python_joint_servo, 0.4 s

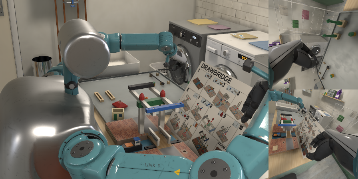R joints 123 55 -67 77 123 -96 -1, 507 -276 292, -27 27 -93, 71 71 0, 32, tips 15 23 124, 21 70 125, 4 70 125. L joints 127 44 -112 67 63 -67 13, 704 459 142, 0 62 -79, -100 6 5, 1, tips 15 -36 124, 16 -59 125, 7 -45 63. Torso joints 181. Base. Camera -40 -856 673, 35 85 -39, 93 -38 1
right.servo_j([2.145, 0.969, -1.177, 1.338, 2.140, -1.682, -0.016])
right.gripper.move(0.032)
right.move_thumb(0.015, 0.023, 0.124)
right.move_index(0.021, 0.070, 0.125)
right.move_middle(0.004, 0.070, 0.125)
left.servo_j([2.215, 0.761, -1.962, 1.177, 1.101, -1.168, 0.225])
left.gripper.move(0.001)
left.move_thumb(0.015, -0.036, 0.124)
left.move_index(0.016, -0.059, 0.125)
left.move_middle(0.007, -0.045, 0.063)
torso.move(0.181)
base.move(0.000, 0.000, 0.000)

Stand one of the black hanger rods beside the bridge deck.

right.servo_j([2.144, 0.971, -1.176, 1.343, 2.140, -1.681, -0.015])
right.move_thumb(0.015, 0.024, 0.124)
left.servo_j([2.347, 0.778, -1.876, 1.322, 1.354, -1.317, 0.273])
left.gripper.move(0.000)
left.move_thumb(0.016, -0.044, 0.122)
left.move_index(0.018, -0.051, 0.122)
